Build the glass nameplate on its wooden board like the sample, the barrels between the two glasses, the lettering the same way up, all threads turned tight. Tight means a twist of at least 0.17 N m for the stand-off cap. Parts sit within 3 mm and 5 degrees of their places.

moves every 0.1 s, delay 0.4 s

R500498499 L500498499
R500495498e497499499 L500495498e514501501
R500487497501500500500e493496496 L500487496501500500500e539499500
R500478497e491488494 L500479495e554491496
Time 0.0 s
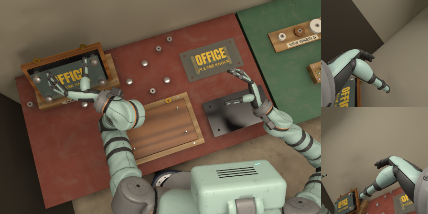C577 R560725321401496510511466594081t513490603i518589604m503590605e655766258 L444685321459489591591498541080t513510603i518411604m503411605e463761296

R500473497e491482494 L500473496e558482493
R500473498e492480494 L500473497e554477490
R500476499e494479494 L500476499e546476487
R500480500e495479494 L500480501e539476485
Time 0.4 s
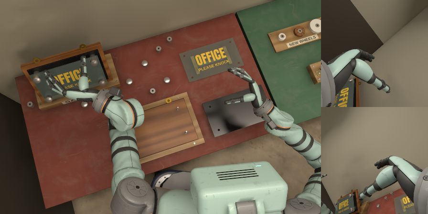C577 R559721321401496510511466593081t513490603i518589604m503590605e654765257 L444682321460489591591497540080t513510603i518411604m503411605e472760297

R499482501e495480494 L500482501e538476484
R499485501e495481494 L500485502e539475482
R500491500e496484492 L500491502e537478479
R500498500499500500500e497493495 L500497501e527487486
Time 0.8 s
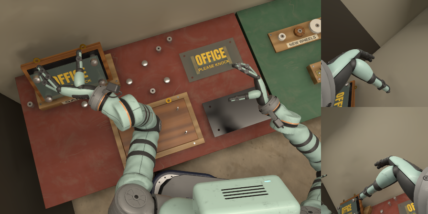C577 R560709320401496510511465593081t513490603i518589604m503590605e651756254 L444670320459489591591497541080t513510603i518411604m503411605e495749294

L500500500499500500500e512495495
L499500500e503499501
hold
hold
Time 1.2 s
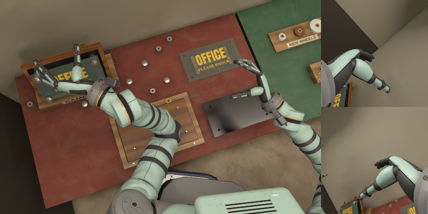C577 R560704321401496510511466593081t513490603i518589604m503590605e649748251 L444665321459488591591497541080t513510603i518411604m503411605e512738286

B500500503
B500499513
B500499529
B499498543
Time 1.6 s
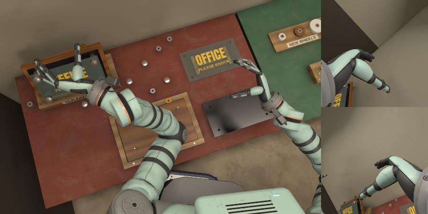C577 R560705321401496510511467594081t513490603i518589604m503590605e648748250 L444666322459490591591498541080t513510603i518411604m503411605e516737285

B499497555
B499497563
B500497567
B500497567
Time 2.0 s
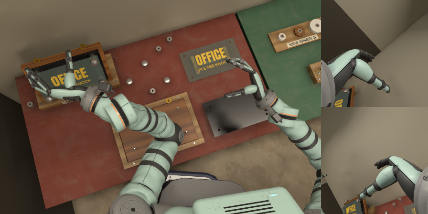C577 R553705322400496504505466594081t513490603i518589604m503590605e646748255 L438666315454489588589498546080t513510603i518411604m503411605e512737284

B499498564
B499498556
R500498498 B500498544
B500498530
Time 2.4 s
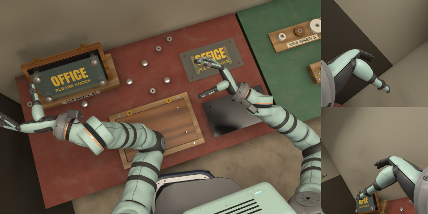C577 R531705321401496484486466593081t513490603i518589604m503590605e636748273 L419666292438489577578498563080t513510603i518411604m503411605e499737276

B500499515
hold
hold
hold
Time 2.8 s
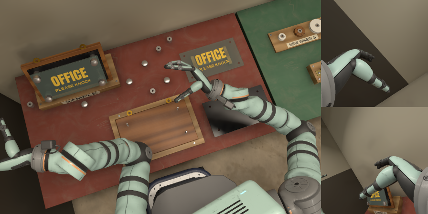C577 R513705317405496469472466590081t513490603i518589604m503590605e624748288 L407666271426489567567498574080t513510603i518411604m503411605e488737268

hold
hold
Li499500500m500508500
Li497500500m500529494
Li496500500m501546476
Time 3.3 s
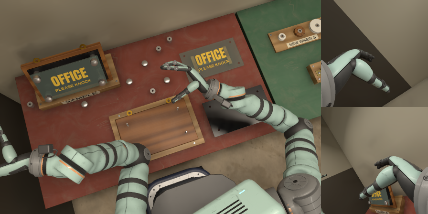C577 R512705317406496467471466589081t513490603i518589604m503590605e622748290 L407666269425489565566498575080t513510603i518411604m503411605e487737266

Li496500500m502542464
Lm503523467
hold
Lm500502493
Lm500501495
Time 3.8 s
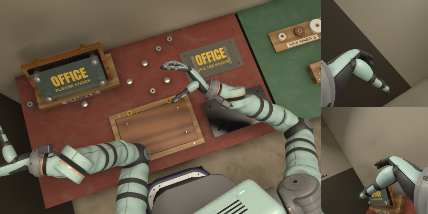C577 R512705317406496467471466589081t513490603i518589604m503590605e622748290 L407666269425489565566498575072t513510603i515411604m502440598e487737266

hold
Ri499500500m500492500
Ri497500500m500471494
Ri496500500m501453476
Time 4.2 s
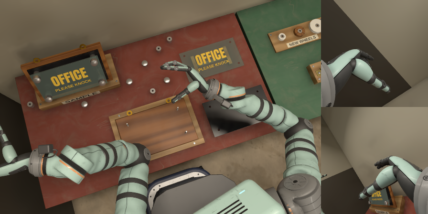C577 R512705317406496467471466589081t513490603i518589604m503590605e622748290 L407666269425489565566498575060t513511603i513412604m505463566e487737266

Ri496500500m502458464
Rm502477467
hold
Rm500498493
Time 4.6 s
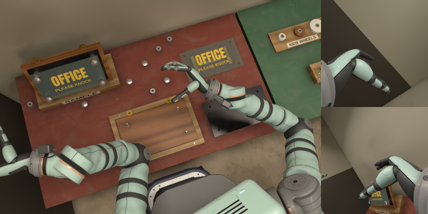C577 R512705317406496467471466589081t513490603i517589604m503579605e622748290 L407666269425489565566498575060t513511603i513412604m505464562e487737266

Rm500499495
L500499499
L502497504499502501500
L508493514498505503500e496505497
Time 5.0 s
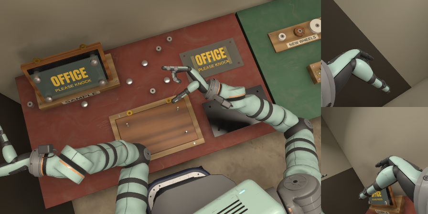C577 R512705317406496467471466589060t513489603i513588604m505537567e622748290 L407666269425489565566498575060t513511603i513412604m505464562e487737266

L516491527495509506500e492511494
L525491540492513509500e489515491
L536495553489517511500e487518487
L549505565484521512500e485521483
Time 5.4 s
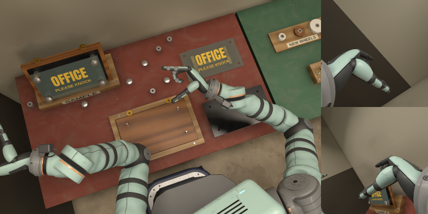C577 R512705317406496467471466589060t513489603i513588604m505536563e622748290 L407665270426489566567499574060t513511603i513412604m505464562e487737266

L562522573478525513500e482524479
L573545576473527513500e481527475
L583572572468528513500e481528471
L587600559462528512500e481528466
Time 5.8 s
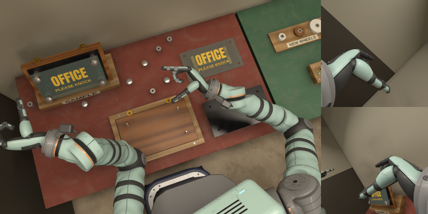C577 R512705317406496467471466589060t513489603i513588604m505536562e622748290 L419662288441490580578516560060t513511603i513412604m505464562e483742262

L586625539458527511500e482526463
L592627517461529508500e483519468
L614585501474539497500e485503491
L629547486482545487500e488488513
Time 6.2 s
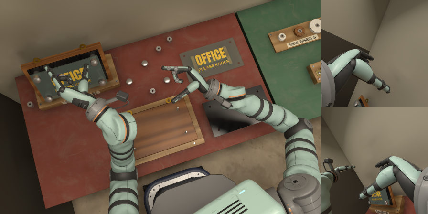C577 R512705317406496467471466589060t513489603i513588604m505536562e622748290 L451683322474517595587547515060t513511603i513412604m505464562e475754252

L618536469481541485500e489483519
L594539457479534488500e489484518
L569539453478527492500e490485515
L546534457480520495500e491487512
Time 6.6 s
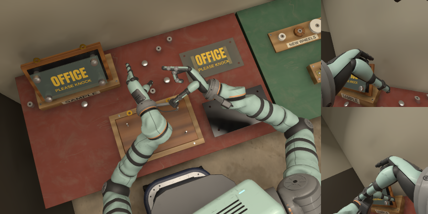C577 R512705317406496467470466589061t513488603i513588604m505536562e622748290 L496733333512562578573547451060t513511603i513413604m505464562e469761241

L528526466484514498500e493489509
L514515478489508499500e495493507
L506505490e497496504
hold
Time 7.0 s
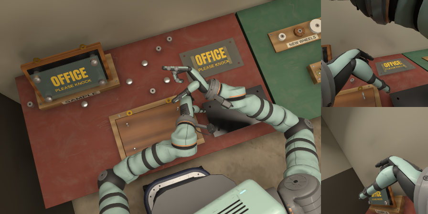C577 R512705317406496467471466589060t513489603i513588604m505536562e622748290 L541751316555573540543516411060t513511603i513413604m505464562e466755248

hold
hold
L499498498
hold
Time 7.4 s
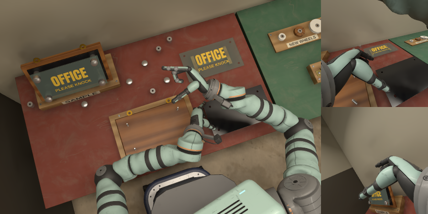C577 R512705317406496467471466589060t513489603i513588604m505536562e622748290 L549759306561577521532500405060t513511603i513413604m505464562e464752250

R503502504500502498500
R513512519499507494500e507503493
R530527537497513488500e514508484
R552544550495518480500e523509475
R575560553494519473500e530509466
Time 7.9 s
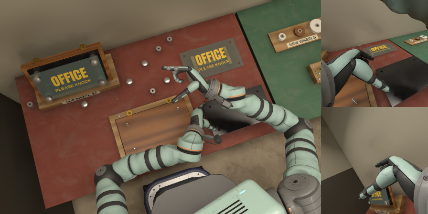C577 R512705317406496467471466589060t513489603i513588604m505536562e622748290 L549759305561577520532500405060t513511603i513413604m505464562e464752250

R597570542492515468500e533508458
R614571521491509466500e535505453
R620562497492501468500e536499451
R616546477494494473500e533492452
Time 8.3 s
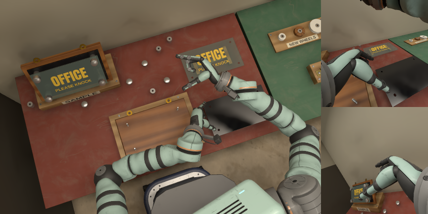C577 R525718333402513485482475595060t513489603i513588604m505536562e629750283 L549759305561577520532500405060t513511603i513413604m505464562e464752250

R603528465497490478500e529488457
R584514462499489483500e523486464
R560505467501489488500e517487475
R536500478501492493500e511491485
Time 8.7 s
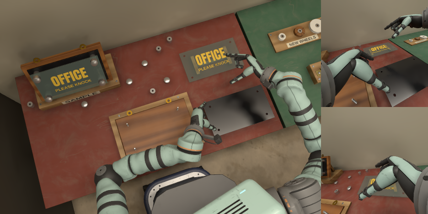C577 R574750345418556493487493599060t513489603i513588604m505536562e645752263 L549759305561577520532500405060t513511603i513413604m505464562e464752250

R515499490e505496495
Re501498500
R499498499500499499500
R499498498
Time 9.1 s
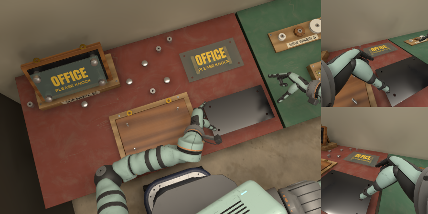C577 R612759330436575482472499596060t513489603i513588604m505536562e656747246 L549759305561577520531500405060t513511603i513413604m505464562e464752250

Rt500502501i500498501 Lt500499501i500502501
R499500499t500507501i500493501 L500500499t500493501i500507501
R499503499t500512501i500488501 L500503499t500489501i500512501
R500505499t500512501i500488500 L499506499t500488501i500512500
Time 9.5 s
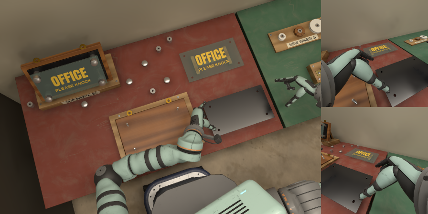C577 R616759328439576480469500595060t513489603i513588604m505536562e657746244 L549759305561577520532500405060t513511603i513413604m505464562e464752250

R500507499i500489500 L499507499i500511500
R499508498t500506499i500496500 L499508499t500494499i500504500
R499510498t500504498i500495500 L499510499t500496498i500505500
R499511499t500507499 L499512498t500493499
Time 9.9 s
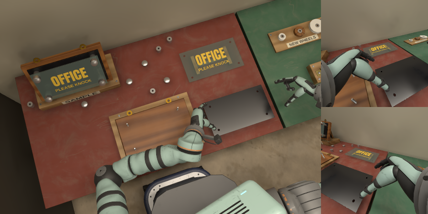C577 R616760328439576480468500595051t513494604i513580606m505536562e656746244 L549760305561577520531500405051t513506604i513420606m505464562e464752250

R499512499500500499500t500504500i500493499 L499513498t500496500i500508499
R499513498t499500500i500499500 L500513498t499500500i500501500
R499512498t500502500i500498500 L500512498t500499500i500501500e497500499
R500510499t500502500i500502500 L499511499t500497500i500498500e497500500
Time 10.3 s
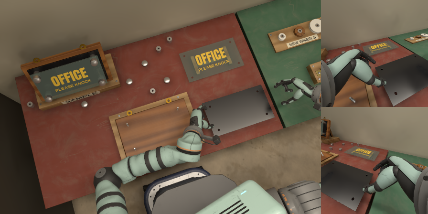C577 R616764327439576480468500595036t513505605i513571606m505536562e655748243 L549764305561577520532500405036t513495605i513429606m505464562e463753248

R500509499 L499509499t500497500
R499507499 L499507499
R499505499 L499506499i500499500
R500504498e494505500 L499505499
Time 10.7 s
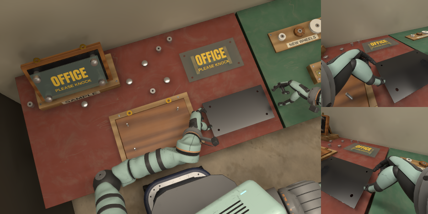C577 R616771327439577480468500595030t513509605i513567605m505536562e653751243 L549771305561577520532500405031t513492604i513434605m505464562e462755246

R500503498 L499503499
hold
hold
hold
